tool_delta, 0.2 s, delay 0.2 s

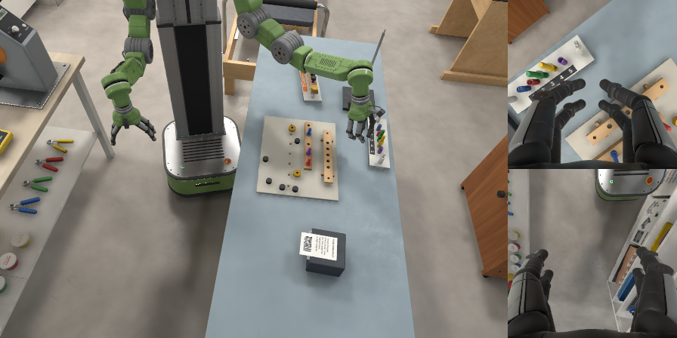R -402 1081 900, 0 100 0, 98 0 18, 126, tips 18 -74 147, 18 74 147, -18 74 147, -18 -74 147. L 448 1023 891, 25 94 -24, -71 0 -71, 20, tips 18 18 147, 18 -18 147, -18 -18 147, -18 18 147. Base. Camera 1143, 4 82 58, 100 -5 0

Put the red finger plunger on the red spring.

R500500500500500500500i500500500m500500500r500500500 L462592501500500498499t500500500i500500500m500500500r500499500
